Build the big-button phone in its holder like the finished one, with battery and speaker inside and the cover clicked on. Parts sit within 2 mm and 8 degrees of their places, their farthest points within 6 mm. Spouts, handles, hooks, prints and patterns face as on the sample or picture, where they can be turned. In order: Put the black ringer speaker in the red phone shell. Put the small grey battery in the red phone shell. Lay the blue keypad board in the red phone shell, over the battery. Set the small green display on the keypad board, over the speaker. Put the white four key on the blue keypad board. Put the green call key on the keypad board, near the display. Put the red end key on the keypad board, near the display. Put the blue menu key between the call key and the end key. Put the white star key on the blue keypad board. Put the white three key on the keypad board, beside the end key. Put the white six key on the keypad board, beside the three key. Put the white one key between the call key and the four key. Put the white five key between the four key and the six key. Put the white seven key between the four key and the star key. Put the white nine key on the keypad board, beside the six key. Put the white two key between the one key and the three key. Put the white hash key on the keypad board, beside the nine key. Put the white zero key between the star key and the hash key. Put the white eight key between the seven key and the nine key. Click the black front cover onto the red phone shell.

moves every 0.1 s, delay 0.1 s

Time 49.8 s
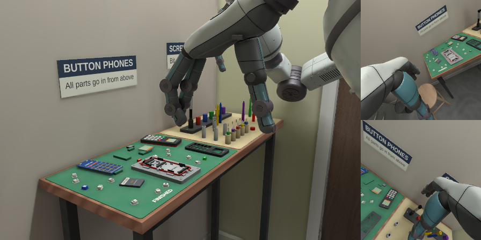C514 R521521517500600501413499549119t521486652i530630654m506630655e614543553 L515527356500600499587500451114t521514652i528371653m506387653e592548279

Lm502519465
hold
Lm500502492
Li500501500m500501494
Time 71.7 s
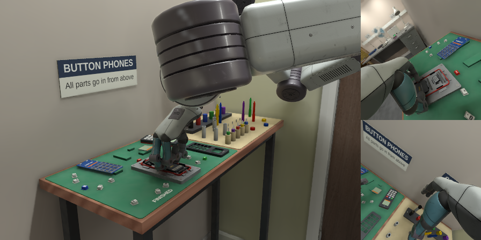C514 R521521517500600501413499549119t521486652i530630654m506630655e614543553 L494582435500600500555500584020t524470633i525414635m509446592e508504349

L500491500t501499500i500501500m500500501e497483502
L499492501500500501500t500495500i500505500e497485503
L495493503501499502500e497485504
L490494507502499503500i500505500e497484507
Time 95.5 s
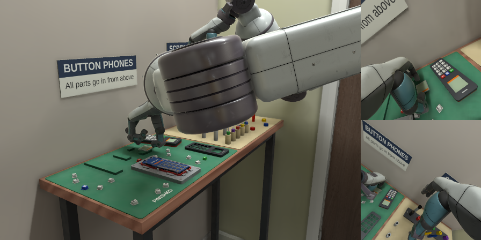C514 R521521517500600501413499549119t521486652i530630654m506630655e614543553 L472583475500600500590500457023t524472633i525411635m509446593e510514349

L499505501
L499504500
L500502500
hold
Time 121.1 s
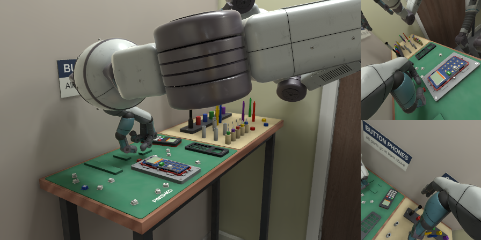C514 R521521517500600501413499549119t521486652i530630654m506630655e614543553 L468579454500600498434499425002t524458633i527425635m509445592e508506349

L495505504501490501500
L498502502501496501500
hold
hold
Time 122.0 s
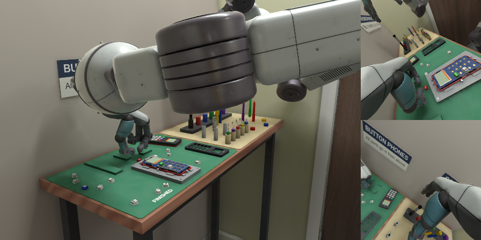C514 R521521517500600501413499549119t521486652i530630654m506630655e614543553 L467581455500600499444499417002t524458633i527425635m509445592e509507346

L506510498
L504509498
L502509499
L501506500
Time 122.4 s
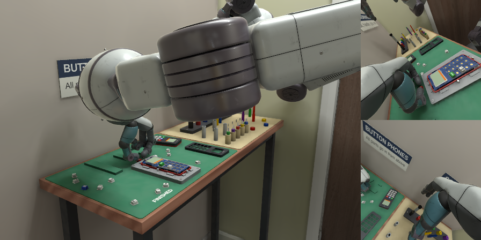C514 R521521517500600501413499549119t521486652i530630654m506630655e614543553 L469585454500600499444499417002t524458633i527425635m509445592e510509344

L500504500
hold
Lt500498500i500502500
Lt500495500i500505500
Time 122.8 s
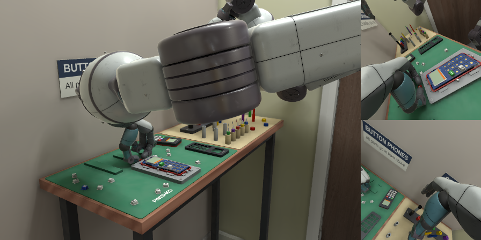C514 R521521517500600501413499549119t521486652i530630654m506630655e614543553 L469586454500600499444499417002t524458633i527426635m509445592e510510345

hold
Lt500496500i500505500
Lt500499499i500502499
Lt501497497i501503497m500500497
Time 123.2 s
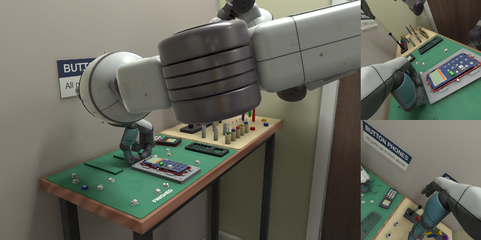C514 R521521517500600501413499549119t521486652i530630654m506630655e614543553 L469586454500600499444499417000t524455634i527429637m509445592e510510345

Lt501496497i501505497m500501496
Li501504497m500500496
Lt501495498i501505498m500500496
Lm500500496
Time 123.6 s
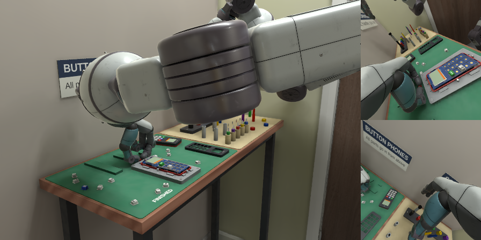C514 R521521517500600501413499549119t521486652i530630654m506630655e614543553 L469586454500600499444499417000t524456633i527429635m509446588e510510345

Lm500500496
hold
L500499500m500500496
L500497500
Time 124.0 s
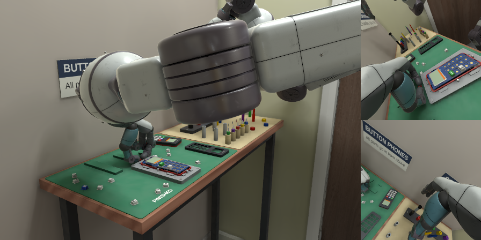C514 R521521517500600501413499549119t521486652i530630654m506630655e614543553 L469586454500600499444499417000t524456633i527429636m509445584e510510345

L500494500m500500496
L500492500
L503489498500499500500m500499498
L508484495
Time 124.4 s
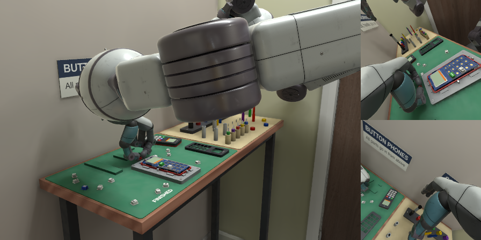C514 R521521517500600501413499549119t521486652i530630654m506630655e614543553 L469584454500600499444499417000t524456633i527429636m509445579e510509344

L519483490500497500500e505488477
L531486483500495500500e509487466
L539492478500494499500e513490460
L539496478500494499500e515494461
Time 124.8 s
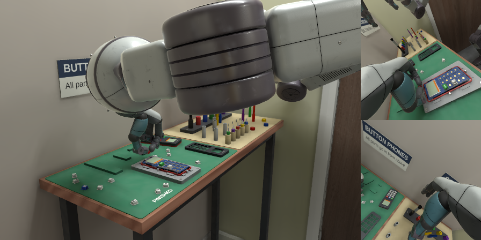C514 R521521517500600501413499549119t521486652i530630654m506630655e614543553 L478578449499600499448499414000t524456633i527429636m509445579e512505336

L531500483500495499500e513497470
L521504488e510498479
L511505494501499499500
L504503497
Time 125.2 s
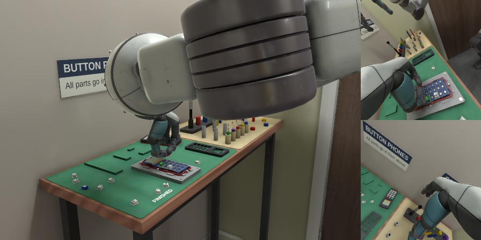C514 R521521517500600501413499549119t521486652i530630654m506630655e614543553 L490578443500600499453499412000t524456633i527429636m509445579e517503323

hold
hold
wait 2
L502502500
L504505499
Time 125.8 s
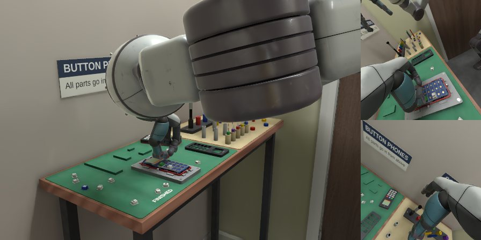C514 R521521517500600501413499549119t521486652i530630654m506630655e614543553 L490578442500600500454500411000t524456633i527429636m509445579e518503321

L504507498
L502506498
L500505499
L500504500
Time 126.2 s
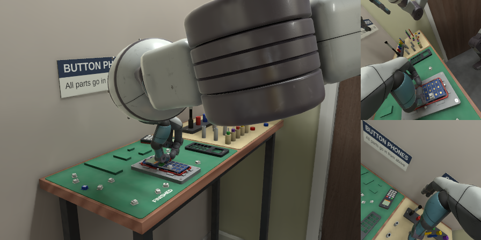C514 R521521517500600501413499549119t521486652i530630654m506630655e614543553 L492581442500600500454500411000t524456633i527429636m509445579e518504321

hold
Lt501496498i501504498
Lt500499499i500501499
Lt500501500i500499500
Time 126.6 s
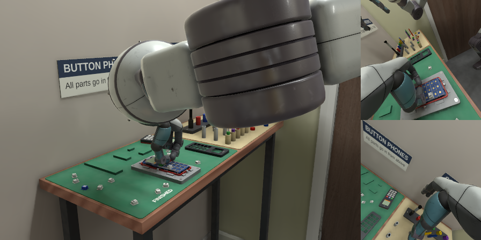C514 R521521517500600501413499549119t521486652i530630654m506630655e614543553 L492581442500600500454500411000t524456633i527429636m509445579e518505321

hold
Li500499500
Lt500501500
hold
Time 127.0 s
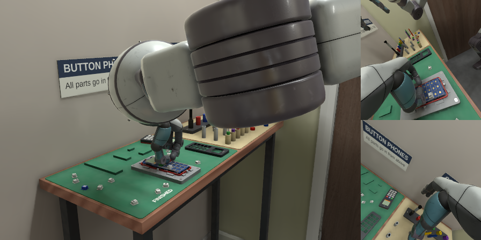C514 R521521517500600501413499549119t521486652i530630654m506630655e614543553 L492581442500600500454500411000t524456633i527428636m509445579e518505321

hold
hold
hold
hold
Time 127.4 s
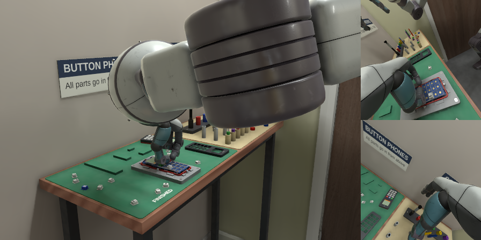C514 R521521517500600501413499549119t521486652i530630654m506630655e614543553 L492581442500600500454500411000t524457633i527428636m509445579e518505321

L500498500t500501501
L500496500
L500493500i500499500m500501503
L499491500500499500500t500499500m500500507
L494490497m500500507
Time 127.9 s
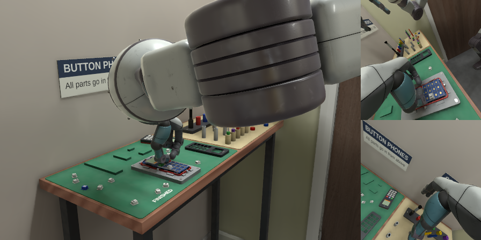C514 R521521517500600501413499549119t521486652i530630654m506630655e614543553 L492580442500600500454500411001t524458634i527427636m509445579e518504321

L487491493499498500500m500500508
L474492486499496500500m500500507
L463493480500494500500m500501506e502494494
L454496474500492500500e502494494
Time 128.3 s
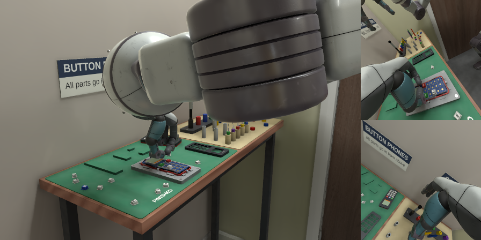C514 R521521517500600501413499549119t521486652i530630654m506630655e614543553 L487576439500600499456499410000t524457634i527427636m509445590e519503320

L450498472500492500500e501496497
L448499472500491501500e501499498
L448500473500491501500e499500502
L449504472499491501500e498501504
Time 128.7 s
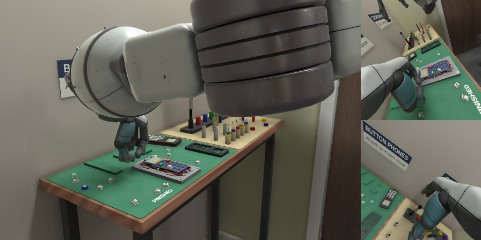C514 R521521517500600501413499549119t521486652i530630654m506630655e614543553 L467575428500600500467500406000t524457634i527427636m509446593e519501318

L450505473500492501500e496503508
L455508476500493501500e496504509
L462508480500494501500e495503510
L474509486499495500500
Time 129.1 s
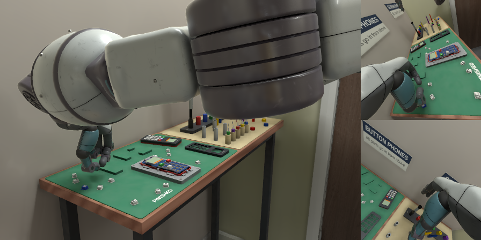C514 R521521517500600501413499549119t521486652i530630654m506630655e614543553 L447577418500600500478500403000t524457634i527427636m509446593e518502321

L484509491
L493506496
hold
hold
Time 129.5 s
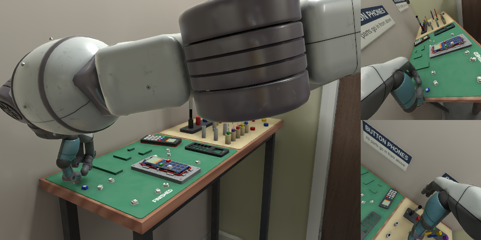C514 R521521517500600501413499549119t521486652i530630654m506630655e614543553 L439580413501600499482499402000t524457634i527427636m509446593e517504324

hold
hold
L503504498
L505507497
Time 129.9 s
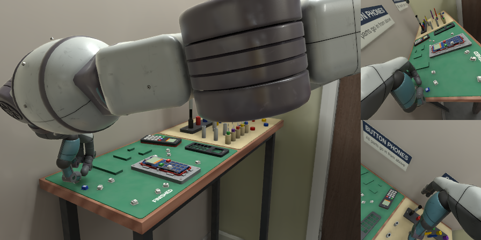C514 R521521517500600501413499549119t521486652i530630654m506630655e614543553 L439580413500600499482499402000t524457634i527427636m509446593e517504324

L506510496500499500500
L505510497
L504510498
L502508499
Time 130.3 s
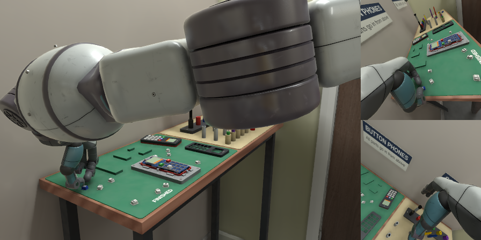C514 R521521517500600501413499549119t521486652i530630654m506630655e614543553 L441584412500600499483499401000t524457634i527427636m509446593e518505322

L501505500
L500503500
L500502501
L500501500
